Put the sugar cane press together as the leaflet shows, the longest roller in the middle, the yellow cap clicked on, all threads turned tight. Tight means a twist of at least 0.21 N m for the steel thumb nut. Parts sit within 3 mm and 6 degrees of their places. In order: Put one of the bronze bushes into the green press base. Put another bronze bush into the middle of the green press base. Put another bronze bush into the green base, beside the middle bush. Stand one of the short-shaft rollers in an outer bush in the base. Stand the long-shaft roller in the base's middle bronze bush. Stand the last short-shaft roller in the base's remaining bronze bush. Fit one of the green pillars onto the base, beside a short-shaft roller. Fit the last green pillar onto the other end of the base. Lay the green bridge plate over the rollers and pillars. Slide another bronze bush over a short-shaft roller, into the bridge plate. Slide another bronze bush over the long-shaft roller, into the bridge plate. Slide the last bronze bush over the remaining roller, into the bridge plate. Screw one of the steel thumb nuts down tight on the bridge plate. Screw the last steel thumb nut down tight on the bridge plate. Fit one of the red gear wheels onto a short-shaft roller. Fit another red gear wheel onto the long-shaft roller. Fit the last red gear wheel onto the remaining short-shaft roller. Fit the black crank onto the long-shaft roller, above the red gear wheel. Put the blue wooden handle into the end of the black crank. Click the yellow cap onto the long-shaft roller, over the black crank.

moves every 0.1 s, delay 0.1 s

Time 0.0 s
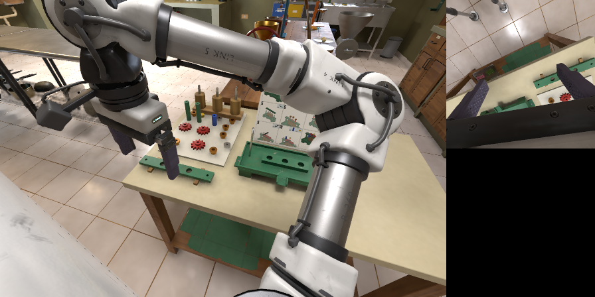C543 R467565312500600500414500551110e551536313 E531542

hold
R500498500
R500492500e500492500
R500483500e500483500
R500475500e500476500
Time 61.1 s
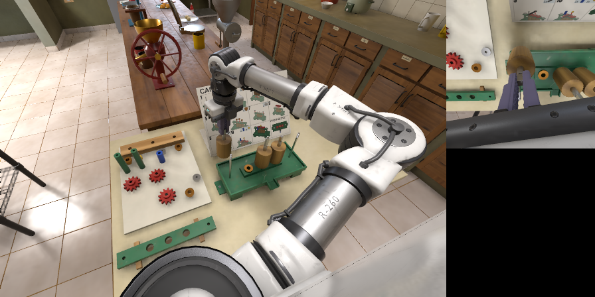C549 R505613367500600500582500557009e565556299 E478549

R543504478500497500500
R531508484500498500500
R518508491
hold
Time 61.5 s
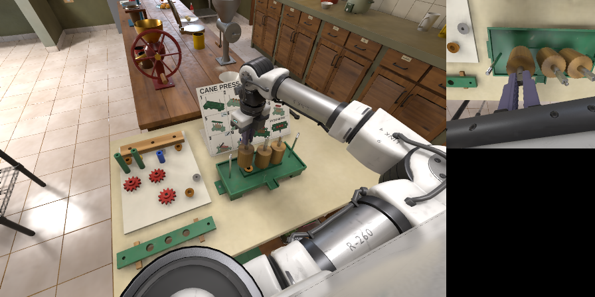C549 R522615358500600500580500560009e575558284 E478549

hold
hold
hold
R501499500500499500500
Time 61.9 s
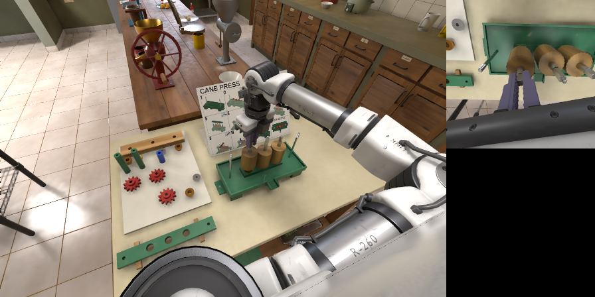C549 R524616357500600500580500560009e576559282 E478549

R503500501499499500500
R504501502
R503503502499500500500
R502504501
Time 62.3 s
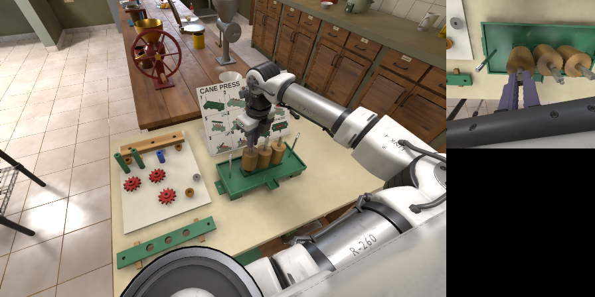C549 R525617357500600499579501561009e575559282 E478549

R501504500
R500504500
R500505500
R500505500
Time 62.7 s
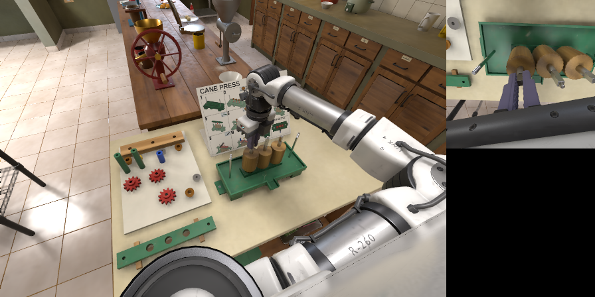C549 R526619357500600499579501561009e576560283 E478549

R500505500
R500505500
R500505500
R500504500
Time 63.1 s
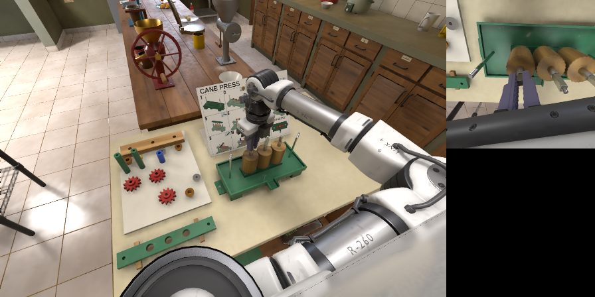C549 R526622357500600499579501561009e576561283 E478549

hold
R500499500
hold
hold
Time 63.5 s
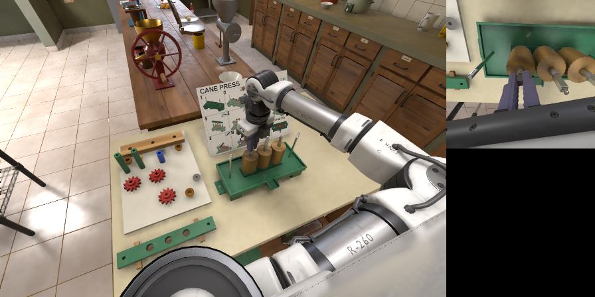C549 R526622357500600499579501561009e576561283 E478549

hold
hold
hold
R500500500500500500531
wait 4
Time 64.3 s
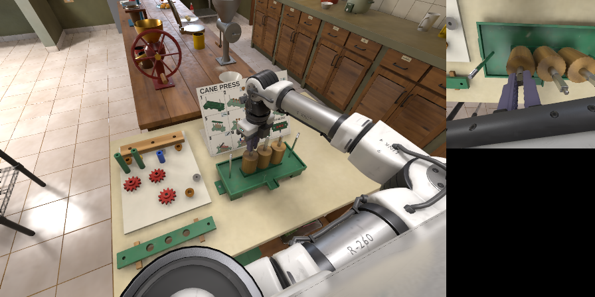C549 R526622358500600499579501561017e576561283 E478549

hold
R500498500
R499488500
R495477500
